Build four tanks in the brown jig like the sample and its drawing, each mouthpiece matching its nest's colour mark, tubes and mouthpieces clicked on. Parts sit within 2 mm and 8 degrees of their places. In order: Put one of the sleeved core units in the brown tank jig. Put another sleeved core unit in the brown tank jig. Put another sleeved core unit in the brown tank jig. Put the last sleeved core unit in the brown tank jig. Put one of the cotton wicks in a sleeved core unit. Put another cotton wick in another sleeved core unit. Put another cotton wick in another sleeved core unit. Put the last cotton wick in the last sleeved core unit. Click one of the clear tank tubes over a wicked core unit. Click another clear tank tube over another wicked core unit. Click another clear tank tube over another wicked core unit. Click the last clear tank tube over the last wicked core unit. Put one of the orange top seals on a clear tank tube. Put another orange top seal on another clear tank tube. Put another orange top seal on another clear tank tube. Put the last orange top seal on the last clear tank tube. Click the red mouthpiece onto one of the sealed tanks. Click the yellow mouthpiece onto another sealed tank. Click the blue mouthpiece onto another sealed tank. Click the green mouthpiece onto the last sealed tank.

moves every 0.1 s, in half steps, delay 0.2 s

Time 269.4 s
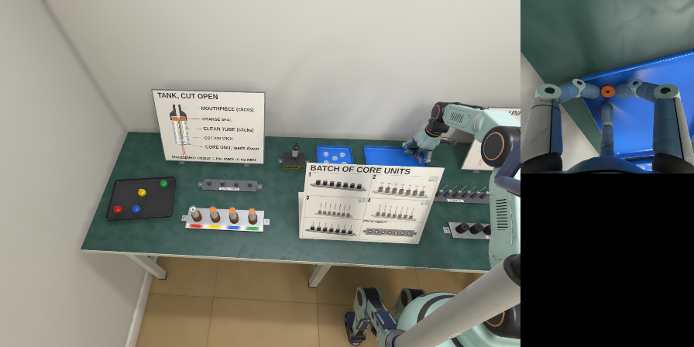C557 R661747431500600501424501435026t500479632i518511633m482511632e651639357

Ri495497500m504497500
Rt500504500i495497499m505497499
Rt500499500i499500499m505497499
Rm505498500
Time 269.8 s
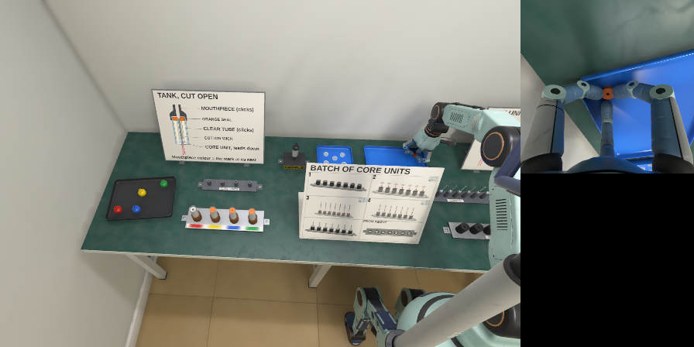C557 R661747431500600501424501435016t500485633i514508633m486508633e651639357

Rm502499500
Rt500502499i497498498m502499498
R502502499t500504498i495497497m504498497
R502496499
R500488500i495496497
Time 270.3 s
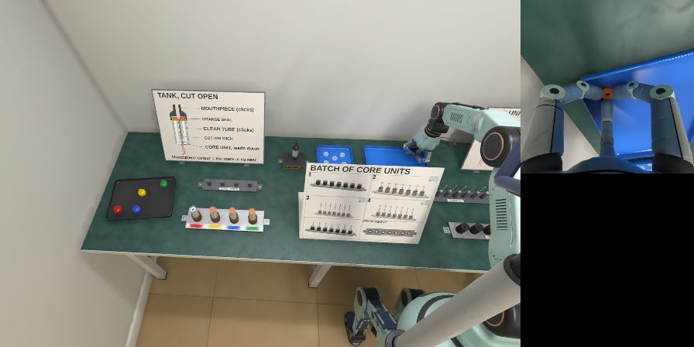C557 R661747431500600500424500435014t500484632i514509632m489506633e651640357

R500484500t500502499i496497498m502499498
R500482500
R500472500
R500460500m503499498
